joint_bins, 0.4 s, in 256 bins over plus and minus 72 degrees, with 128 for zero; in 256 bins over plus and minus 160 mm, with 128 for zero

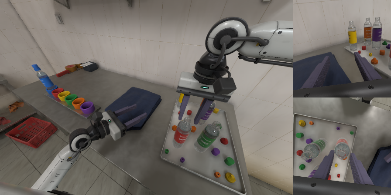R joints 113 26 -95 102 -69 91 -99, 411 -76 215, 0 0 -100, 11 99 0, 44. L joints -16 23 -1 134 -129 37 -25, 469 137 134, 81 -56 -17, -57 -82 0, 70. Torso joints 347. Base. Head 14 40. Camera 152 20 506, 74 18 -64, 24 -97 0

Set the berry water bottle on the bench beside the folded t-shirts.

126 128 127 130 125 126 129 88 128 128 128 128 128 128 128 139 128 128 128 128 128 128
